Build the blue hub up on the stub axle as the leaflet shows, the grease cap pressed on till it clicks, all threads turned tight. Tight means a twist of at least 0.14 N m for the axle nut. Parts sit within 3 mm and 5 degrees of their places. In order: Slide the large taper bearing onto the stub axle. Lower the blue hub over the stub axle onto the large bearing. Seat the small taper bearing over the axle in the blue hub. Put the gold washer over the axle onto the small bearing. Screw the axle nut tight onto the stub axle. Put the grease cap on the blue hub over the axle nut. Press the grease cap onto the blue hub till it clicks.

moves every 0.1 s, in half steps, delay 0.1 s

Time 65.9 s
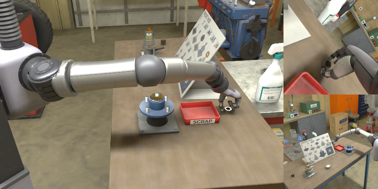C531 R578651470500600500599500512018t513518604i513560605m505536562r492534555e501583419

hold
Rt500503500i500497500
Rt500503500i500497500
Rt500503500i500496500
Rt500501500i500499500
R497498500t500505499i501495499m500500499r500500499
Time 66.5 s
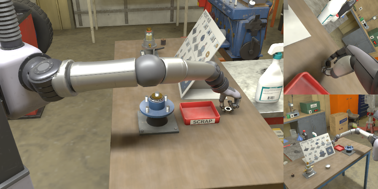C531 R578651470500600500599500512012t513521604i513556605m505536562r492534555e501583419

Rt500510497i501491497m500500497r500500497
Ri501490497
Rt501511497i501489497m500500497
Rm500500497r500500498
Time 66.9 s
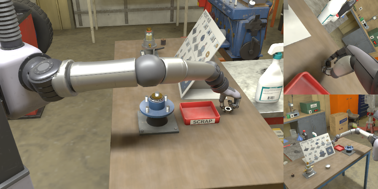C531 R578651470500600500599500512010t513523604i513555605m505536560r492534553e501583419

Rr500500498
Rm500500497r500500498
hold
Rm500500497r500500498
hold
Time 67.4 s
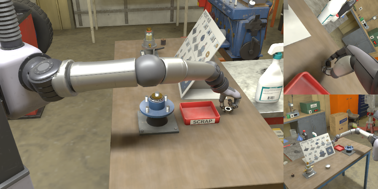C531 R578651470500600500599500512010t513523604i513554605m505536556r492534550e501583419

R497492500
R497484500m500501499r499501499
R495470497500504500500
R490456490500506500500
R476438474500512500500m500501499r500501499
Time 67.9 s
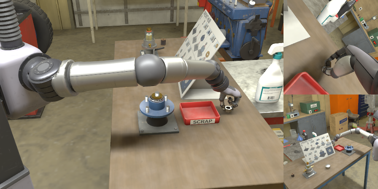C531 R578649470500600500599500512011t513523604i513554605m505537553r491535548e501582418

R462424457500518500500
R446414438500522500500
R436410429500526500500
R429410421500526500500
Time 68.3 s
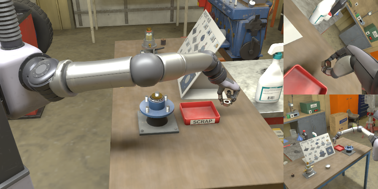C531 R573638464500600500600500503011t513523604i513554605m505538553r491536547e499578408

R428410419500528500500
R427412415498528501500
R427414415498528501500
R424416415498528501500
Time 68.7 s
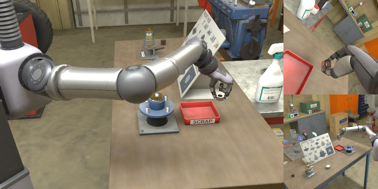C531 R562623450501600501599500487011t513523604i513554605m505538552r491536547e493580391

R426418416498528501500
R432426424498526501500
R442438433498522501500
R456454450498516501500
